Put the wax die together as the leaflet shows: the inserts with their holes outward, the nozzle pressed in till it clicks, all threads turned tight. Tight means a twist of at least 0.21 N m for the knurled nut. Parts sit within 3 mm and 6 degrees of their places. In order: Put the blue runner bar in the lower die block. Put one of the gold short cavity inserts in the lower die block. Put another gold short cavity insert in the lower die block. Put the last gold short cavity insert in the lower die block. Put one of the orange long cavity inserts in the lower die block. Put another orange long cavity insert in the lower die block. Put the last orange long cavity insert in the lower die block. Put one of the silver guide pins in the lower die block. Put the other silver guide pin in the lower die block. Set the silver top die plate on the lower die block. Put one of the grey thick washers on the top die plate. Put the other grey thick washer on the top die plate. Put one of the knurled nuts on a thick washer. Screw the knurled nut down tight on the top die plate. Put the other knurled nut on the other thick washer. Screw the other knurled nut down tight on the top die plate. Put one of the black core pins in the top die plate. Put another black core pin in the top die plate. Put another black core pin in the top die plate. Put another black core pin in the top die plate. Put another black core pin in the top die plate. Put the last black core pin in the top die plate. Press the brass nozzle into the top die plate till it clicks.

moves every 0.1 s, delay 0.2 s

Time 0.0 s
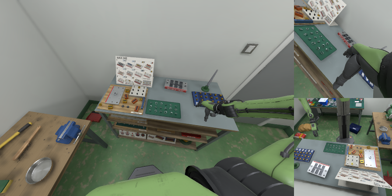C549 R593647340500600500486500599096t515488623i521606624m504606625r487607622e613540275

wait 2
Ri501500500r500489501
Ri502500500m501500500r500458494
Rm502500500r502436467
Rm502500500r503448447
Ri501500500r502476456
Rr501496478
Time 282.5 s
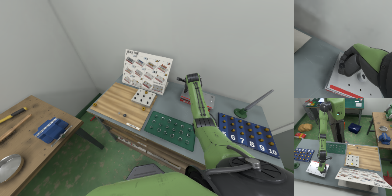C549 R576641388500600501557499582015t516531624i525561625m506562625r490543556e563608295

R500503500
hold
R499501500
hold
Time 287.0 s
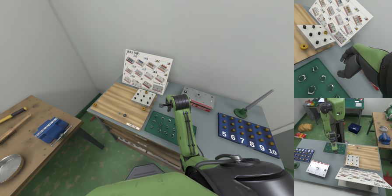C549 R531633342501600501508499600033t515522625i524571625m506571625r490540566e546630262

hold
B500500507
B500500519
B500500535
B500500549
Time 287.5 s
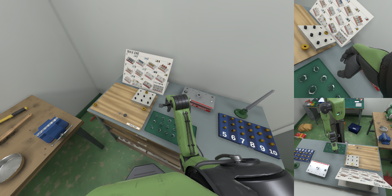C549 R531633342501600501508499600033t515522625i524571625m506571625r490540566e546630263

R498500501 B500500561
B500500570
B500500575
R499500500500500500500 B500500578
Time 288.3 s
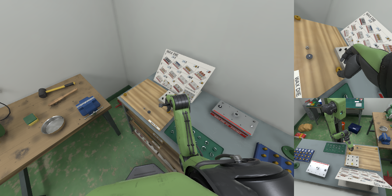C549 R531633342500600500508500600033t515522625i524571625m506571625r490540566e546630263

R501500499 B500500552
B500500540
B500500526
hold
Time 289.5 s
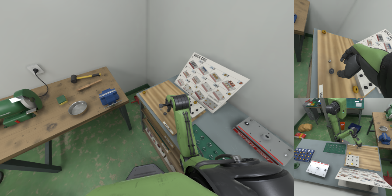C549 R531634342501600501507499600033t515523625i524571625m506571625r490540566e546630262

R495528499500497500500
R497523500
R499516500500499500500
R499508500
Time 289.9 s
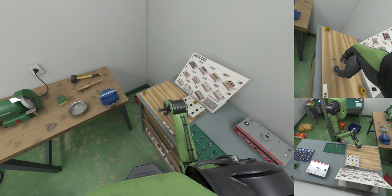C549 R529644341500600500504500600032t515523625i524570625m506571625r490540566e545632255

hold
R500500500
R500500500
hold
R499503500
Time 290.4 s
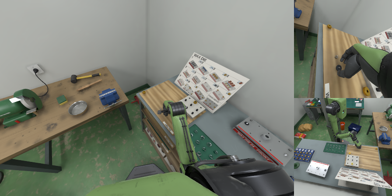C549 R529646341500600500503500600032t515523625i524570625m506571625r490540566e545632254

R499506500
R499510500500499500500
R500512500
R500511500
R500508500
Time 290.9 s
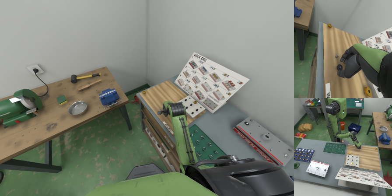C549 R529649342500600500503500600032t515523625i524570625m506571625r490540566e545632252

hold
hold
hold
Rt500505500i500496500m500496500
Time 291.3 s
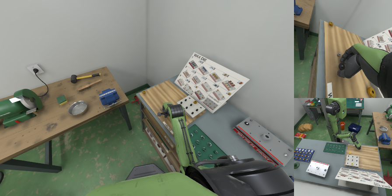C549 R529652342500600500502500600032t515523625i524570625m506571625r490540566e545632251

hold
Rt500505500i500496500m500496500
Rt499505500i500496500m500496500
Rt499504500i500496500m500496500
Rt500504500i500496500m500496500
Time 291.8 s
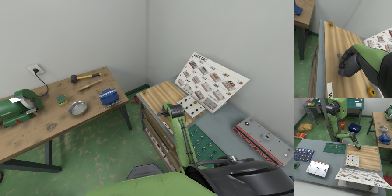C549 R529652342500600500502500600023t516528625i524566625m506567625r490540566e545632251

Rt500499500i500495500m500496500
Ri500501500m500495500
Rt500505499i500499500m500499500
Rt501512497i499498499m500500499r500500498
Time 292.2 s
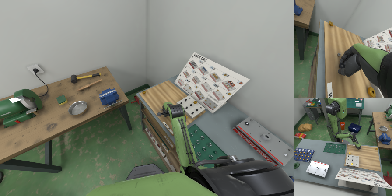C549 R529652342500600500502500600019t515529625i524562626m506562625r490540566e545632251

Ri499496499m500500499r500500497
Rt501508498
Rm500497499r500500497
Rr500500497
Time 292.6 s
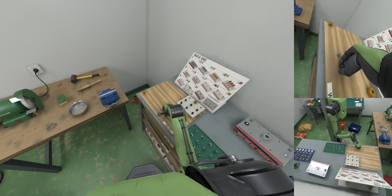C549 R529652342500600500502500600017t515531624i523563626m506563625r490540564e545632251

Rt501508498
Rr500500497
hold
R500497500r500501498
R500491500
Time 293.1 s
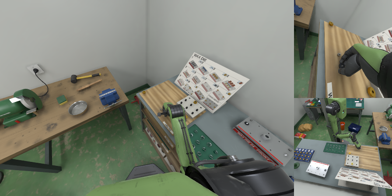C549 R529652342500600500502500600017t515531624i523563626m506562625r490540560e545632251

R501483501500501500500
R502475503500502500500r500501499
R506470508501504500500
R513465515502507500500
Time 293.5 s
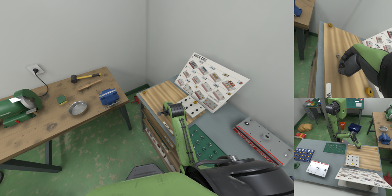C549 R529647342500600500503500600017t515531624i523563626m506563625r490541559e545632255

R521468523502510499500
R527476529501513499500
R531488533499515500500
R533496534498515500500
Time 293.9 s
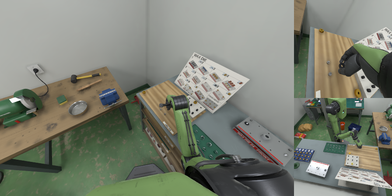C549 R536634349501600503514497599017t515531624i523563626m506563625r490542558e550628267

R531500531498513500500
R527501526499511500500t500509498i500495499r500501499
R522501520500508500500t500510497i500494498m500496498
R516500515501506500500r500501498
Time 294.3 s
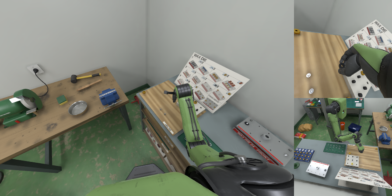C549 R548633361501600500534500594017t515531624i523563626m506563625r490542558e556622278

R510500509i499494498
Rt502510498
hold
R500500499500500500500
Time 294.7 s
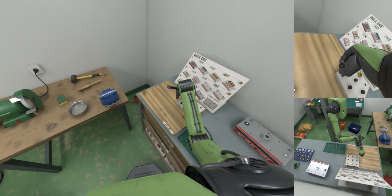C549 R554633367501600500540500591016t514531624i524563625m507562625r490543556e558620281

hold
B500500498
R500500500 B500500490
B500500477
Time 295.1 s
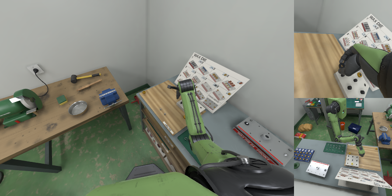C549 R554633367501600500541500591016t515531625i524563625m507562624r490543556e558620281

B500500464
R501500499 B500500453
R501500499 B500500443
R501500499500501500500 B500500434
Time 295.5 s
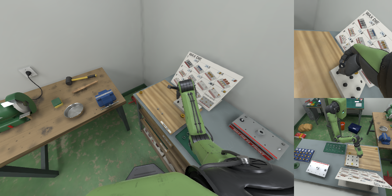C549 R554633367501600500541500591016t515531625i524563625m507562624r490543556e560620279

B500500427
B500500422
B500500418
R500499500 B500500417
